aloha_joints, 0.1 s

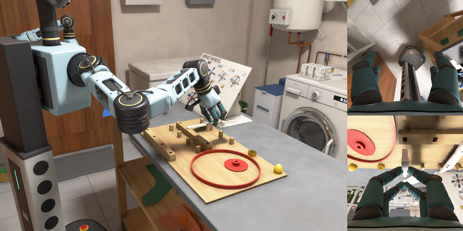R joints 121 114 -111 121 -111 80 119, 391 -520 129, 41 -18 -90, 36 93 -2, 5, tips 19 -10 130, 19 11 131, -19 2 129, -19 -8 130. L joints 149 93 -125 119 -80 112 -26, 349 401 216, 0 0 -100, 57 -82 0, 112, tips 19 66 131, 19 -66 131, -19 -66 131, -19 66 131. Torso joints 688. Base. Camera -475 -1073 553, 69 62 -37, 67 -75 0
[2.609, 1.617, -2.184, 2.071, -1.396, 1.961, -0.459, 1.00, 0.019, 0.066, 0.131, 0.019, -0.066, 0.131, -0.019, -0.066, 0.131, -0.019, 0.066, 0.131, 2.110, 1.985, -1.937, 2.112, -1.929, 1.401, 2.085, 0.04, 0.019, -0.010, 0.130, 0.019, 0.011, 0.131, -0.019, 0.002, 0.129, -0.019, -0.008, 0.130, 0.688, 0.000, 0.000, 0.000]

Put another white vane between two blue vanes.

[2.609, 1.618, -2.184, 2.072, -1.396, 1.962, -0.459, 1.00, 0.019, 0.066, 0.131, 0.019, -0.066, 0.131, -0.019, -0.066, 0.131, -0.019, 0.066, 0.131, 2.111, 1.984, -1.931, 2.112, -1.926, 1.407, 2.083, 0.00, 0.019, 0.016, 0.114, 0.019, -0.028, 0.102, -0.019, -0.031, 0.101, -0.019, 0.027, 0.103, 0.688, 0.000, 0.000, 0.000]
